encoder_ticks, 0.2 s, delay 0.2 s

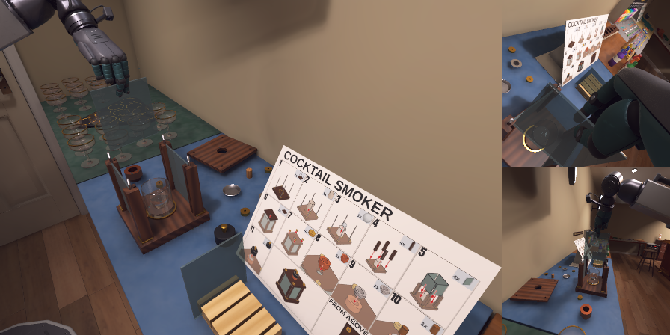R joints 16 111 146 -36 -97 65, 627 -274 1228, 0 0 -100, -1 -100 0, 0, tips 15 40 121, 24 54 121, 6 52 123, -8 29 64, -17 31 56. Torso joints 706. Base. Camera 286 -939 1457, 64 52 -56, 61 -79 -2
2231,3308,146,1641,940,2792,0,15,40,121,24,54,121,6,52,123,-8,29,64,-17,31,56,706,0,0,2048

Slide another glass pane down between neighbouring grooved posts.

2219,3297,151,1617,922,2827,0,16,67,106,21,45,118,4,36,114,-8,29,63,-17,31,57,706,0,0,2048
